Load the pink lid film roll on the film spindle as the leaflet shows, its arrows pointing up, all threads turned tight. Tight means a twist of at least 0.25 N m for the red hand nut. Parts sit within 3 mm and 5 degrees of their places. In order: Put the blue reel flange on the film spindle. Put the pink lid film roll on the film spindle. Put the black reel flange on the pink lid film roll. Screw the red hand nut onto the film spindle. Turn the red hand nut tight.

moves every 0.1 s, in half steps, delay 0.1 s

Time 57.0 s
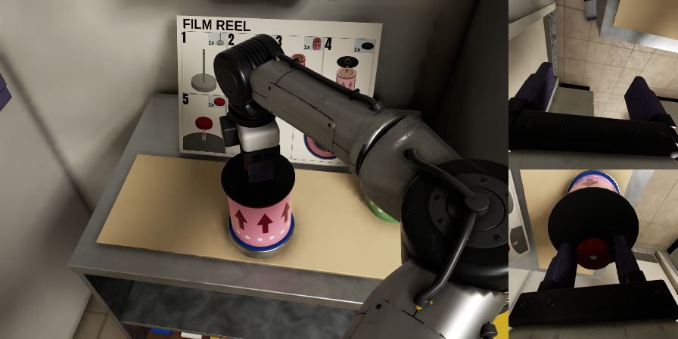C549 R492629364500600500545500411050e536576295 L393592365500600500599500485094e323557324

R500498500502376500500
R500500500500376500500e502510500
R500500500500376500500
R500500500500384500460e500508502
R500502500500422500460
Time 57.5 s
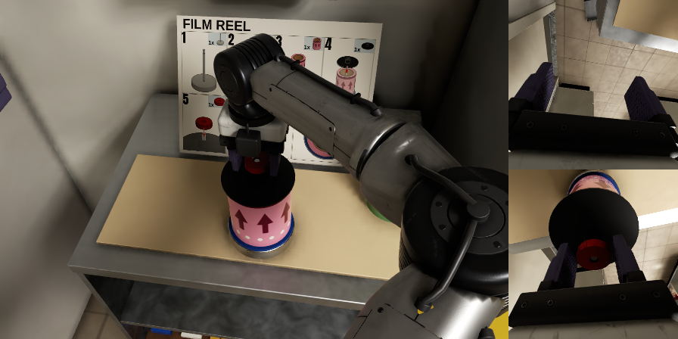C549 R492629364500600500600500499050e537579295 L393592365500600500599500485094e323558324

R500500500500466500460
R500500500500492500500
R500500500500498500460
R500500500500500500460
hold
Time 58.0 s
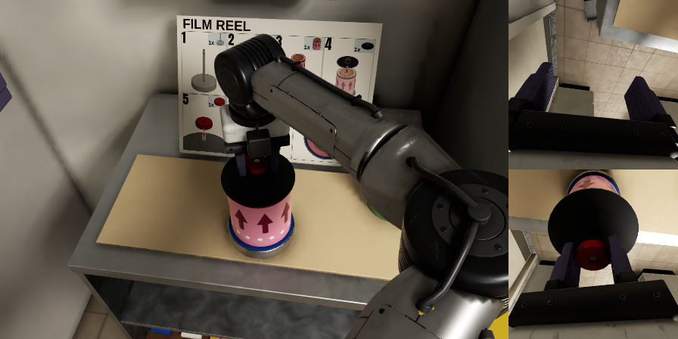C549 R492629364500600500599500514039e537579295 L393592365500600500599500485094e323558324

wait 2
R500500500500550500500e500492498
R500500500500600500500
R498500500500622500500e498486498
R498500500500624500500
R498500500500624500500
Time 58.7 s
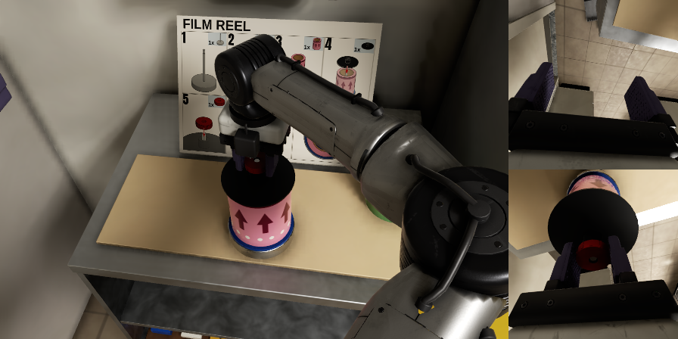C549 R492629364500600500586500450039e537577295 L393592365500600500599500485094e323558324

R498500500500626500500e498492500
R498500500500626500500
R498500500500624500500e496482499
R498500500500624500500
R498500500500626500500
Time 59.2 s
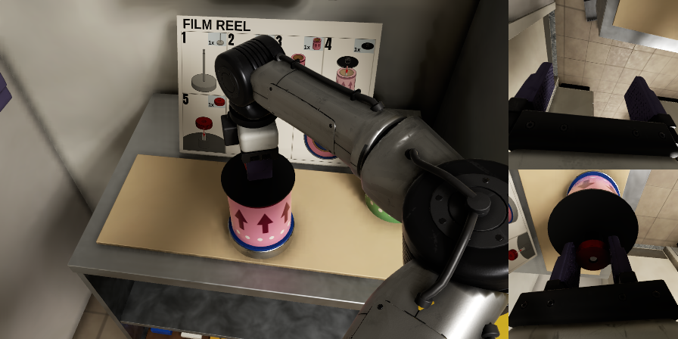C549 R492629364500600500493500400039e536574295 L393592365500600500599500485094e323558324

R498500500500626500500e494488503
R498500502500626500500
R498500502500624500500e494486501
R498500502500624500500
R498500502500624500500e492484501
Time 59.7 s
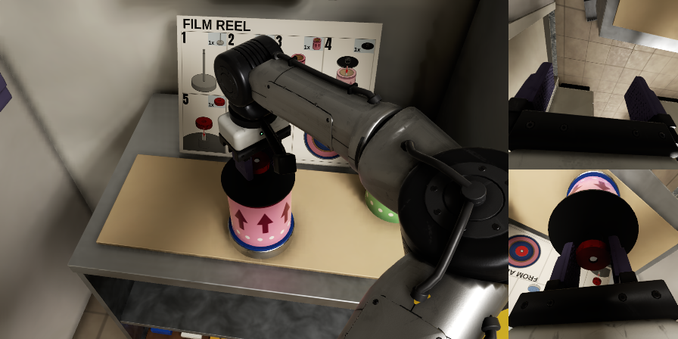C549 R492629364500600500407500463039e535571295 L393592365500600500599500485094e323558324

R498500502500626500500
R498500502500626502500e494482499
R498500502500624502500
R498500502500626500500e492484501
R498500502500626500500e492482499
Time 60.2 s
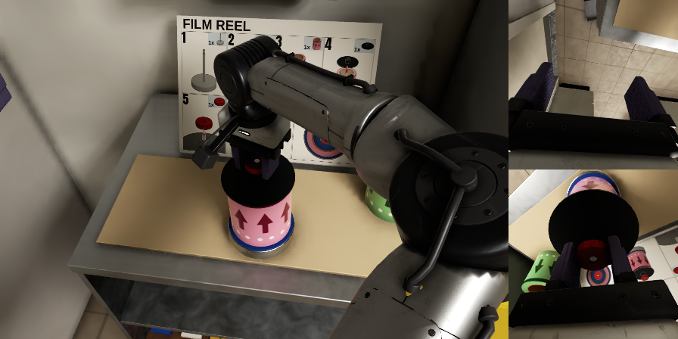C549 R492629364500600500426500568039e533567295 L393592365500600500599500485094e323558324

R500500502500626500500
R500500502500624500500e490480499
R500500502500624500500
R500500502500616500511e490480499
R500500500500574500500
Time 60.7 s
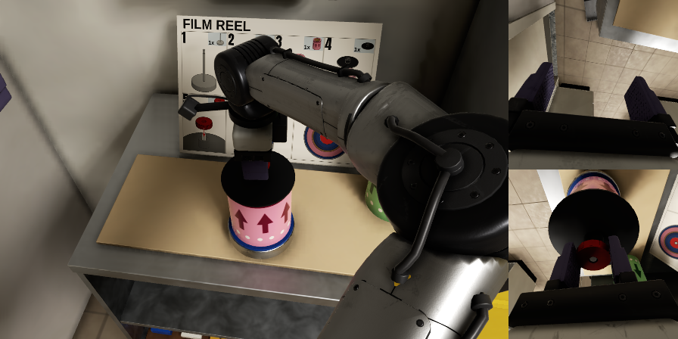C549 R492629364500600500528500596039e531562295 L393592365500600500599500485094e323558324

R500500500500518500500
R500500500500452500500
R500500500500404500500e508516501
R500500500500380500500
R500500500500376500500e508518501
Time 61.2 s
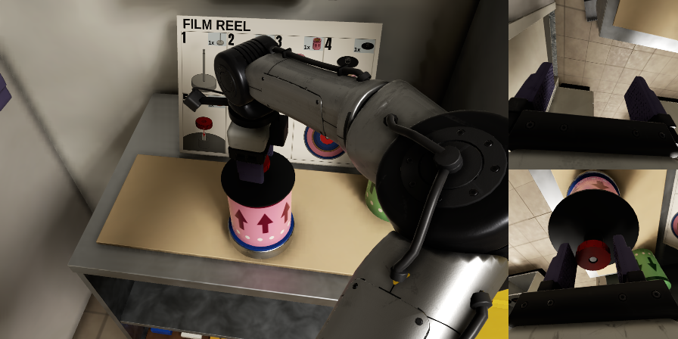C549 R492629364500600500505500600050e532564295 L393592365500600500599500485094e323557324

R500500500500376500500
R500500500500376500500e506516501
R500500500500376500500
R500500500500376500500e506514499
R500502500500376500500
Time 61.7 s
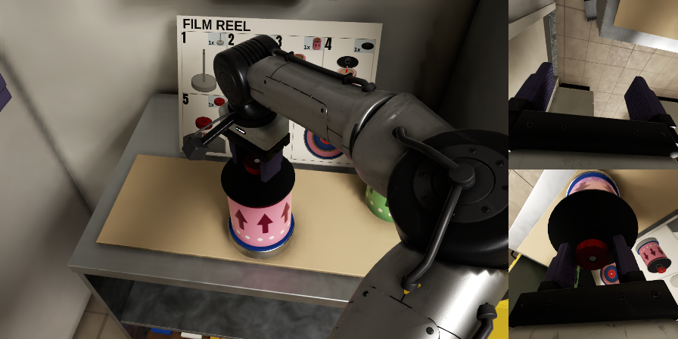C549 R492629364500600500413500549050e534569295 L393592365500600500599500485094e323558324

R500500500500376500500e504512501
R500500500500376500500
R500500500500378500500
R500502500500378500500e504512499
R500500500500376500500
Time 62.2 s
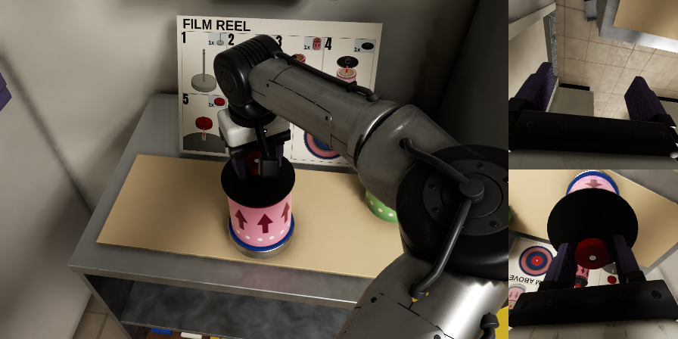C549 R492629364500600500417500444050e535573295 L393592365500600500599500485094e323557324

R500498500500376500500
R500500500500376500500e504512499
R500502500500376500500
R500500500500376500500e502506500
R500500500500378500500
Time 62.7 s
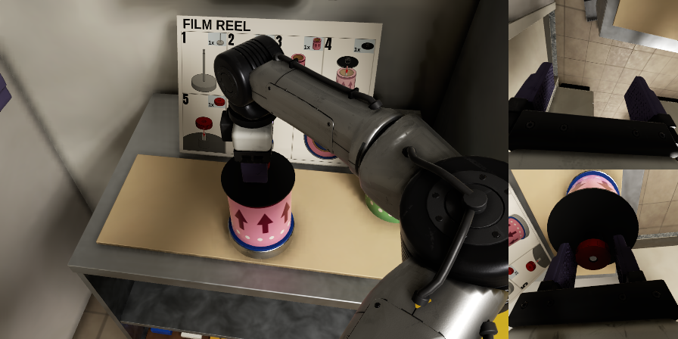C549 R492629364500600500514500401050e536576295 L393592365500600500599500485094e323557324

R500500500502376500500
R500502500500376500500e502510500
R500500500500376500500
R500498500500378500500e502508500
R500500500500384500460
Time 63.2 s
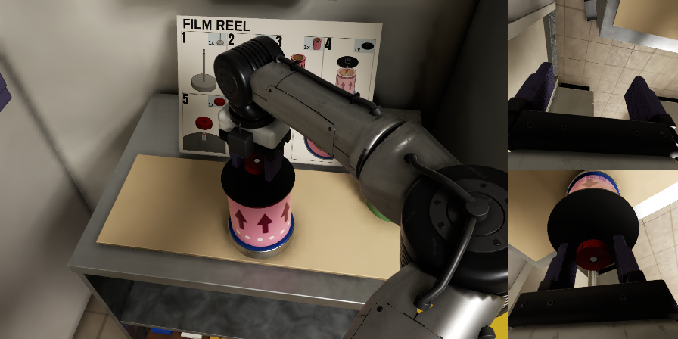C549 R492629364500600500595500468050e537579295 L393592365500600500599500485094e323558324

R500500500500422500460
R500500500500466500460
R500500500
R500500500500498500460
hold
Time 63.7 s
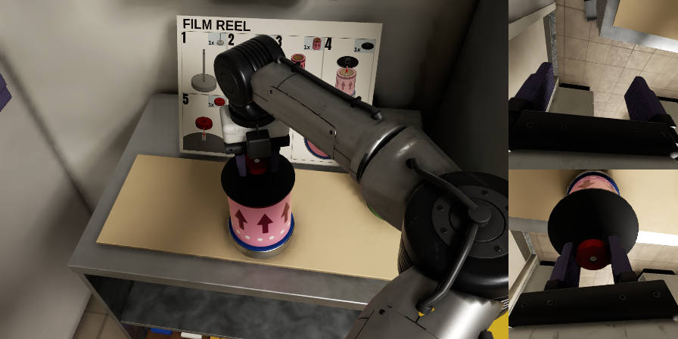C549 R492629364500600500599500514039e537580295 L393592365500600500599500485094e323558324

hold
hold
hold
R500500500500550500500e498490500
R500500500500600500500
R498502500500624500500e498486498
